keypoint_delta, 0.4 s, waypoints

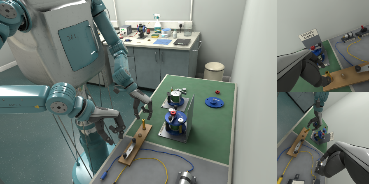R -116 447 431, 22 94 -26, 77 0 64, 12, tips 15 28 124, 15 65 126, 7 44 74. L -27 571 675, -6 94 -32, -98 0 19, 20, tips 15 -22 124, 15 -71 126, 6 -44 74. Base. Camera 656, -5 53 84, 100 9 0

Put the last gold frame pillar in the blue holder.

R500500500t500500500i500500500m500499499 L499519496519500496482500503t501487500i500513499m500500500
